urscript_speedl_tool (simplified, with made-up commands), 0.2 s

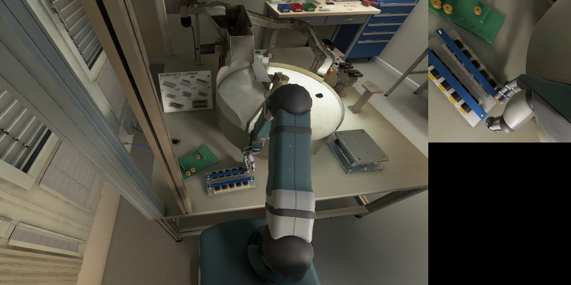R 201 831 479, 18 80 -57, -24 60 76, 42, tips 15 19 124, 24 76 126, 7 75 126. Base. Camera 919, 0 79 62, 100 0 0

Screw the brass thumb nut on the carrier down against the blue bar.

speedl(in_tool([0.002, 0.011, 0.000, -0.21, -0.10, -0.04]), a=5)
rq_move(152)
set_thumb([-0.003, 0.021, 0.000])
set_index([0.001, -0.001, -0.001])
set_middle([-0.001, -0.011, -0.004])
set_base([0.000, 0.000, 0.00])
